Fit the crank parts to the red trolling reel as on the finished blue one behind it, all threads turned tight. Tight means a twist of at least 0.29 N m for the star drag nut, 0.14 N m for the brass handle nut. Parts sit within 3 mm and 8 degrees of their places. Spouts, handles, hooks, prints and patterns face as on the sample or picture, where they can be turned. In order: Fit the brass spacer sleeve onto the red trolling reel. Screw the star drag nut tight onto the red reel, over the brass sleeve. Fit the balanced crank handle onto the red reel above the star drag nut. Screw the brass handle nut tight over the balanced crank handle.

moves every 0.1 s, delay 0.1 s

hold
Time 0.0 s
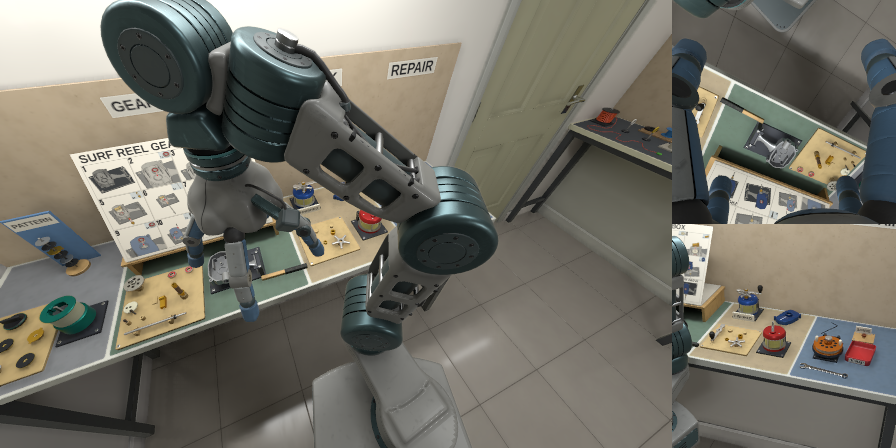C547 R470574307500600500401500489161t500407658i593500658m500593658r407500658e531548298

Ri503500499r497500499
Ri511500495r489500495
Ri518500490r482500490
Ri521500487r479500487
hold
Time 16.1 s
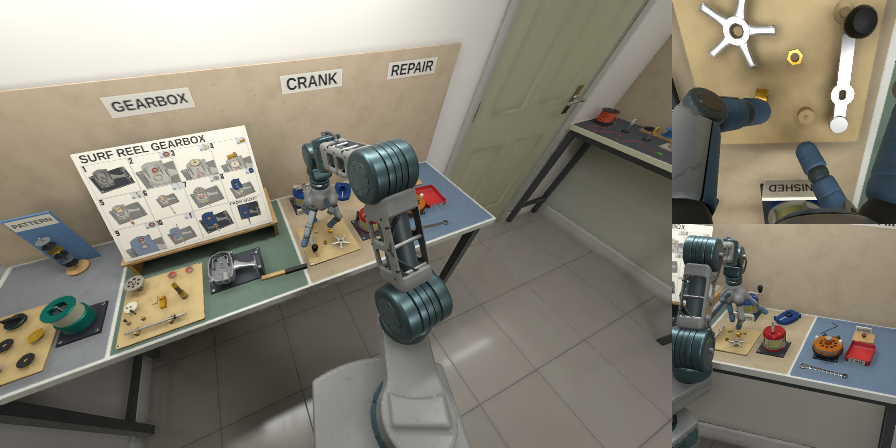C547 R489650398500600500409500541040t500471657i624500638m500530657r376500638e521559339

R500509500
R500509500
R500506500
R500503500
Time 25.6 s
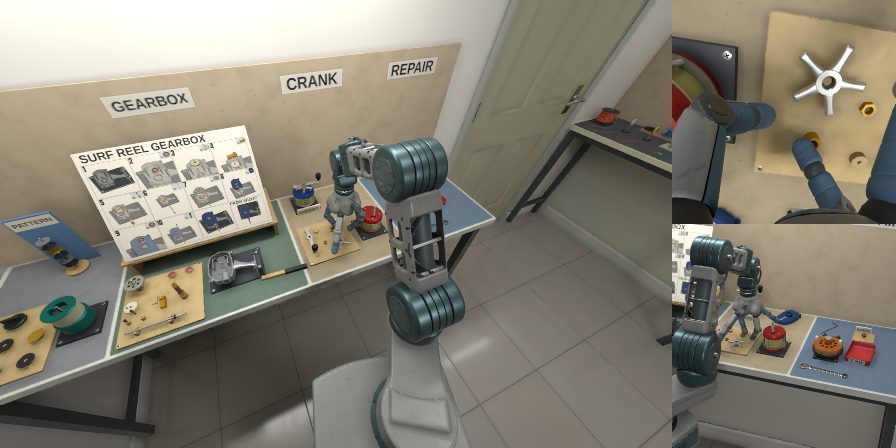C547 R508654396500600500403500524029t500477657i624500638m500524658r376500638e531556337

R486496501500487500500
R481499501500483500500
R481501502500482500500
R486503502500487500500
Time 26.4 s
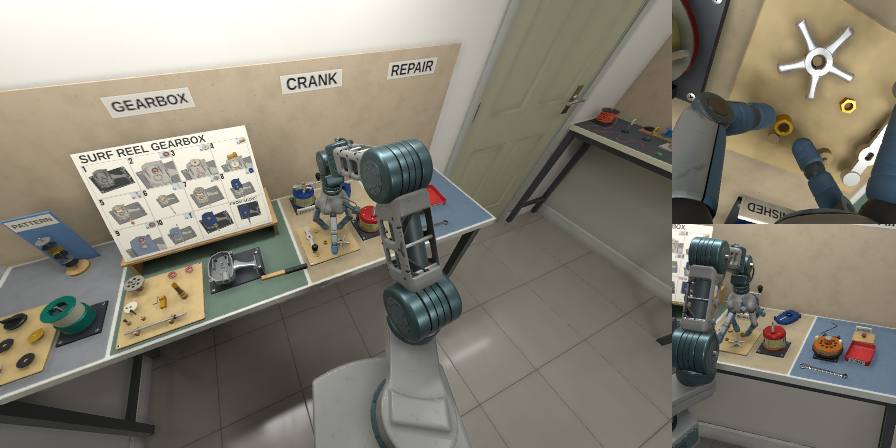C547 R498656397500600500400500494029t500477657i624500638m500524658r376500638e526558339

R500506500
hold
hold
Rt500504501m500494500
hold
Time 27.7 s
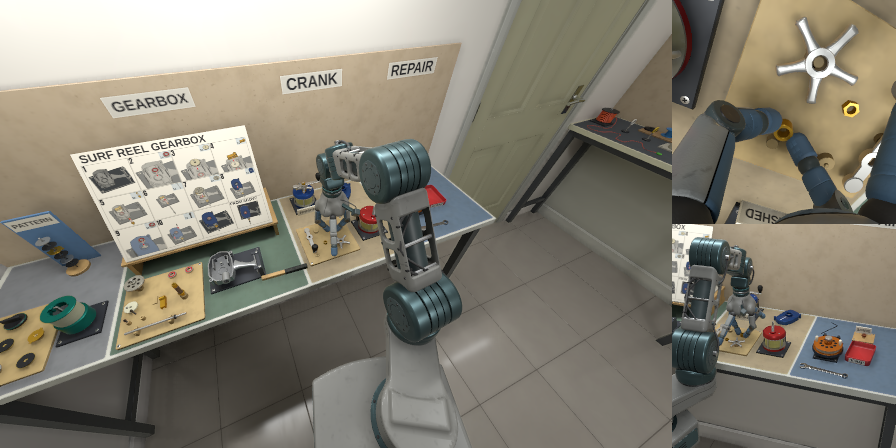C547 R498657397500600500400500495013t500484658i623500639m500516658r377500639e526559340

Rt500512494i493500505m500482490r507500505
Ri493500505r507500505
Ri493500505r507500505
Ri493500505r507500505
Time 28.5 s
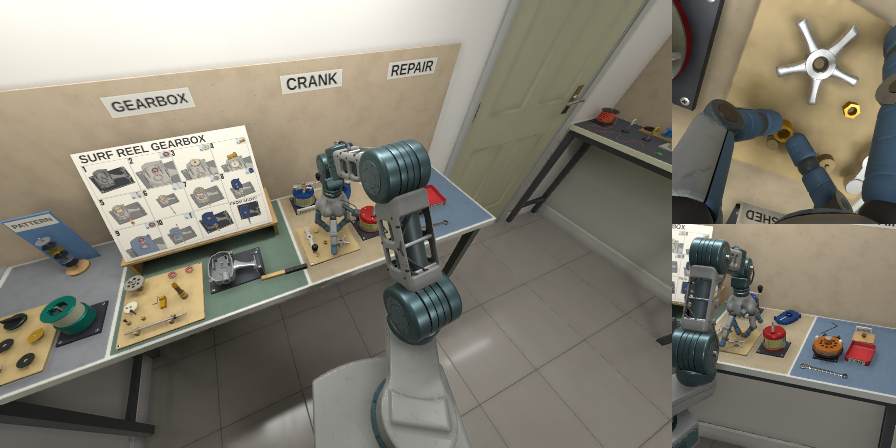C547 R498658397500600500400500495012t500485657i607500651m500515657r393500651e526559340

R500494500i495500503m500481490r505500503
hold
hold
hold
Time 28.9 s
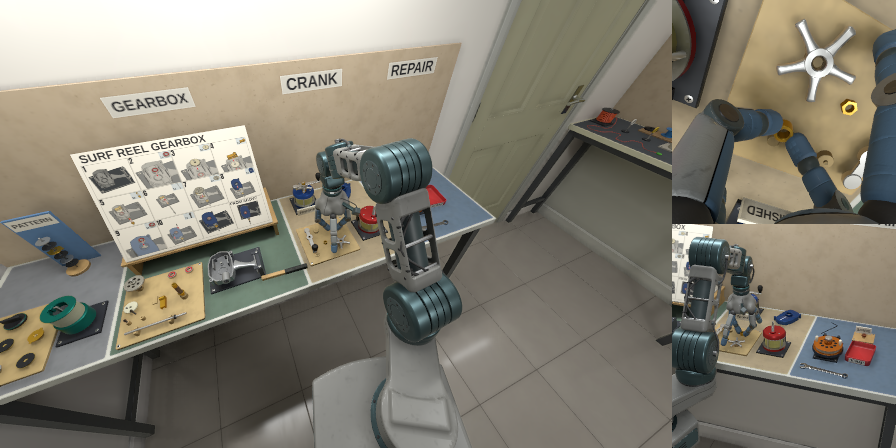C547 R498656397500600500400500495012t500485657i601500655m500516657r399500655e526559339

R503487500
R507474500
R516464501
R525462502
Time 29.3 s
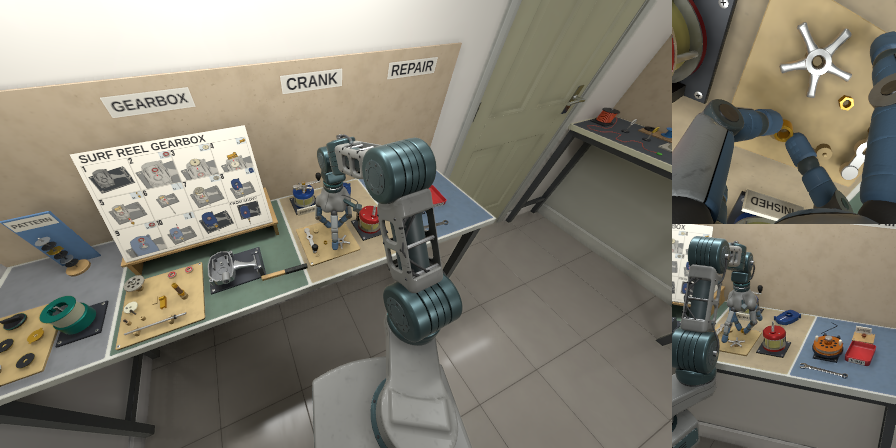C547 R500651397500600500400500495012t500485657i600500655m500515657r400500655e528557337

R532463503
R536466502
R539469502
R541473503
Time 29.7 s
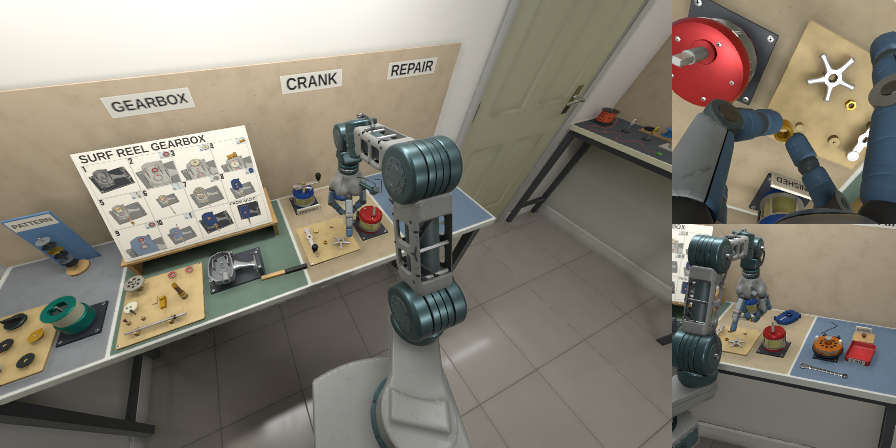C547 R512635398500600500400500495012t500485657i600500655m500515657r400500655e536553332

R540478503
R536485502
R527496502
R518505502
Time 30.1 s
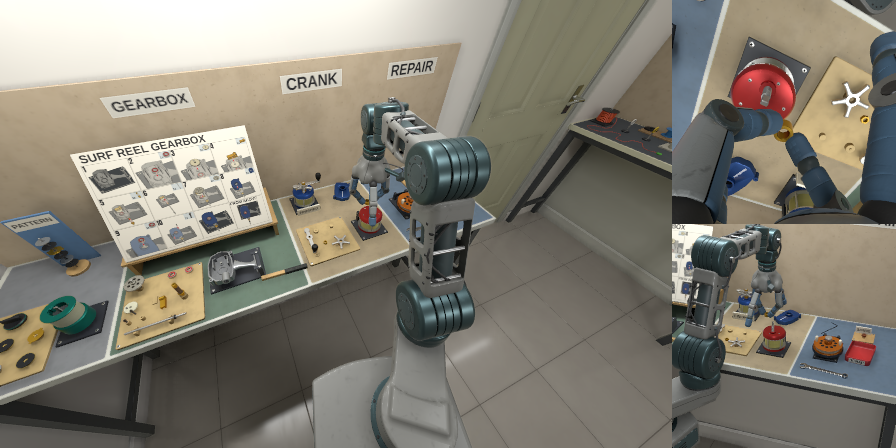C547 R529626399500600500400500495012t500485657i600500655m500515657r400500655e543552329

R508506501
R503502500
hold
hold
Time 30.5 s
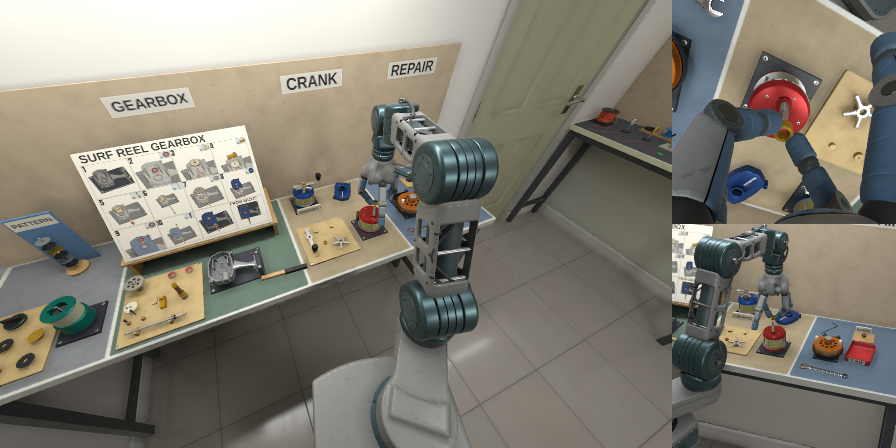C547 R534627400500600500400500495012t500485657i600500655m500515657r400500655e546552329

hold
R499504500
R499508500
R499508500
R500506500
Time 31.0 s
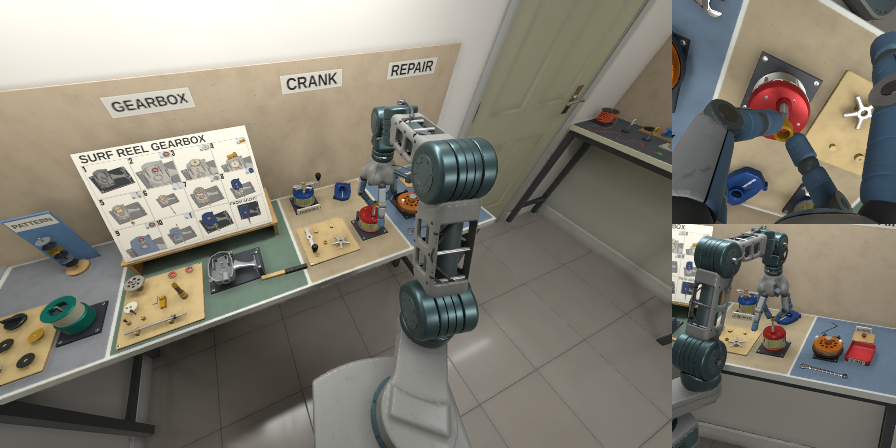C547 R533629400500600500400500495012t500485657i600500655m500515657r400500655e545552329

R500507500
R500509500t500511495m500480489r500500499
R500510500
R500510500
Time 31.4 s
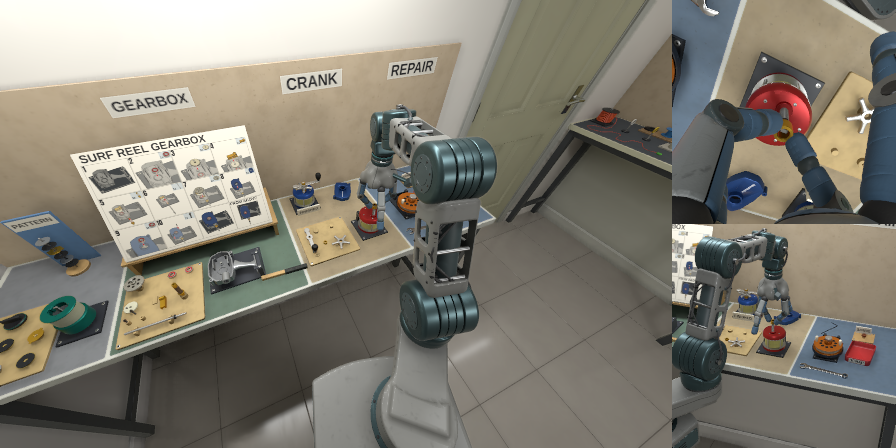C547 R533632400500600500400500495012t500485657i600500655m500515657r401500655e545552330

R500510500m500481489r502500501
R500510500
R500509500
R500508500
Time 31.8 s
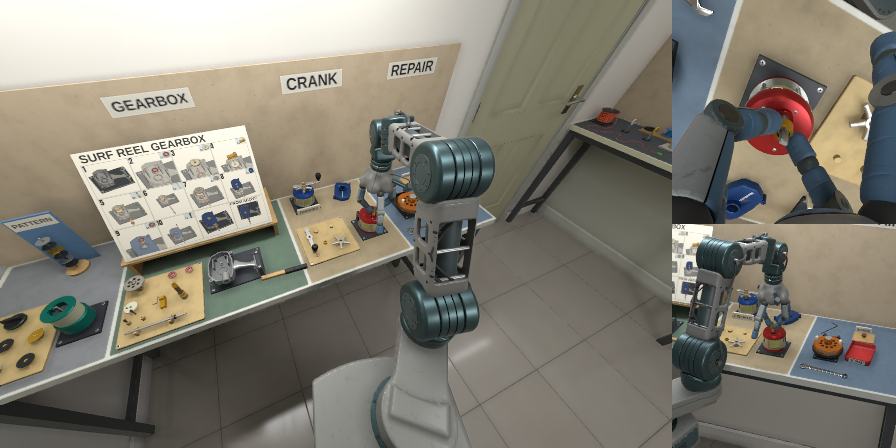C547 R533636400500600500400500495012t500484657i600500655m500515657r402500655e545553331

R500506500
R500505500
hold
hold
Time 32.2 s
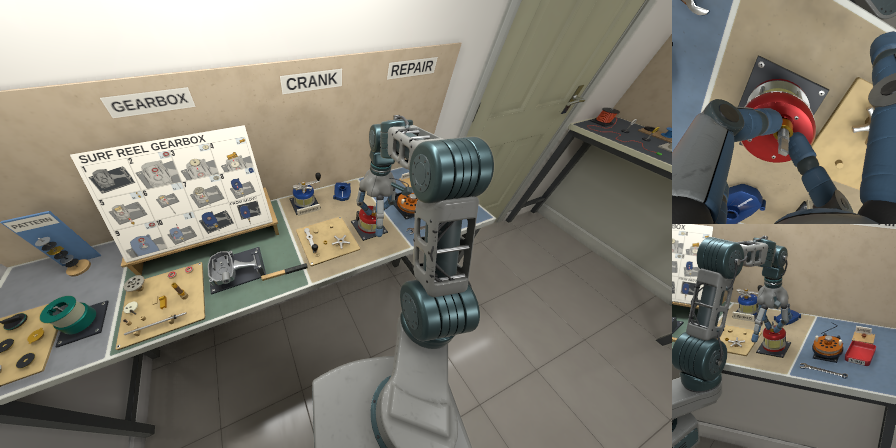C547 R533639400500600500400500495012t500484657i600500655m500515657r403500656e545553332

hold
R500500500t500506497m500490495
R500498500t500499500m500499500
R500488500t500498500m500502500
R499475500500499500500t500496500m500504500
R495461498t500490499i507500496m500511499r492500496
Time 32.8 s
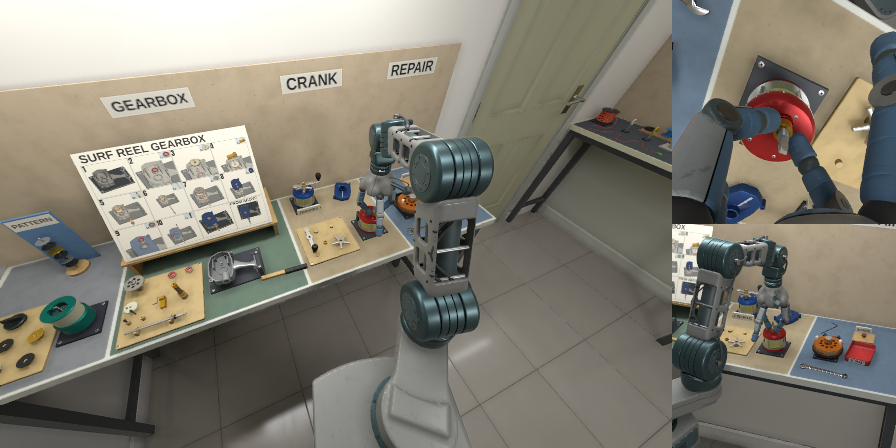C547 R533637399500600500400500495015t500482658i600500655m500516658r403500656e545553331

R489456494t500488500i514500492m500513500r485500491
R477468488t500492500i515500491m500509500r482500489
R467487482500499500500i513500491r486500490
R463512480i508500494r488500492
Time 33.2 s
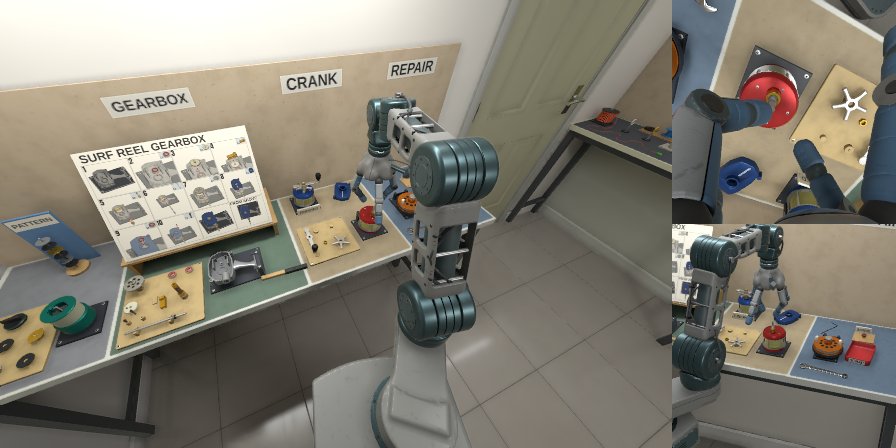C547 R528622397500600501400500494037t500471657i610500649m500527657r391500649e543551327

R466531481i506500495r491500493
R470542484499499500500i506500495
R473544485i505500495r496500496e492503505
R478542487i505500495
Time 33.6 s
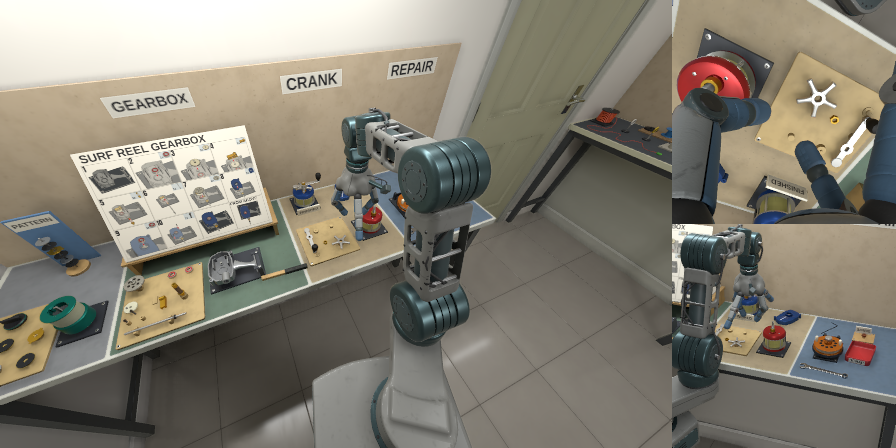C547 R514632389500600500400500493038t500471657i619500643m500528657r378500640e538550324

R483539490
R487531493
R492523496
R498512498
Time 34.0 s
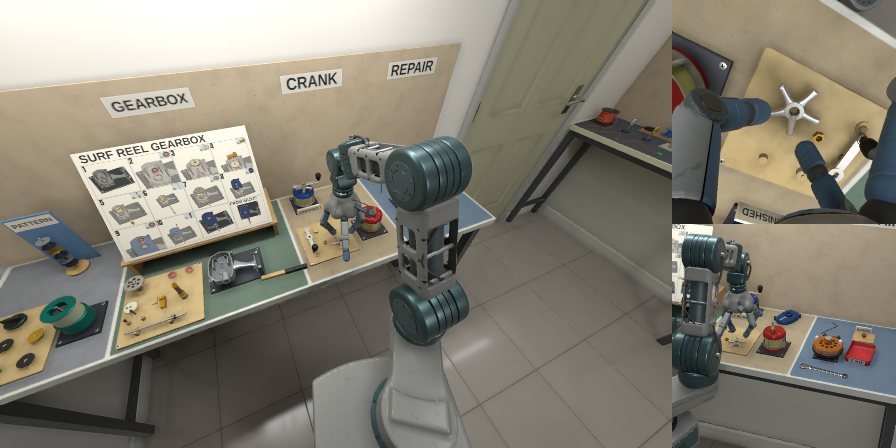C547 R506649385501600500400501492038t500471657i624500638m500528657r376500638e535552327

hold
hold
hold
hold
R500505500
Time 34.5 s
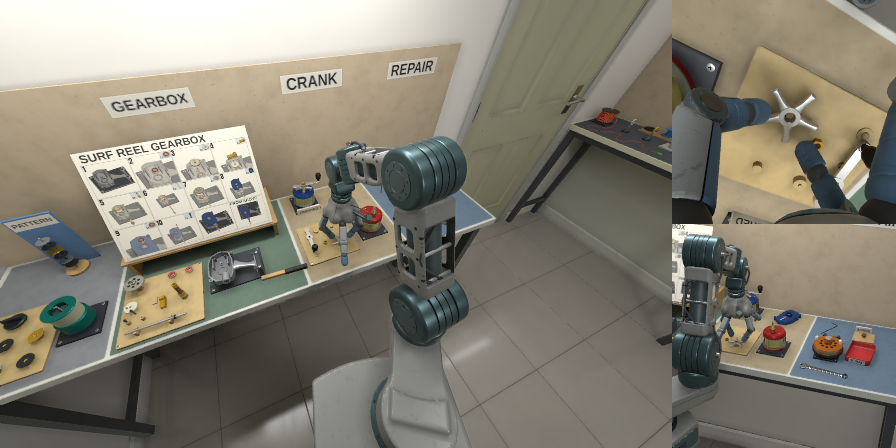C547 R505652384500600500400500492038t500471657i624500638m500528657r376500638e534552328

R500510500
R500513500
R500512500
R500507500
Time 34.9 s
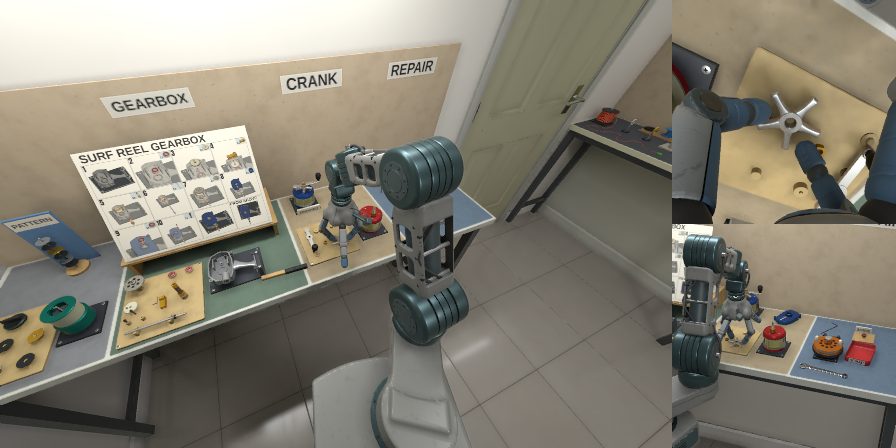C547 R505655384500600500400500492038t500471657i624500638m500528657r376500638e533553329

hold
hold
Rt500505500m500495500
hold
Rt500505500m500495500
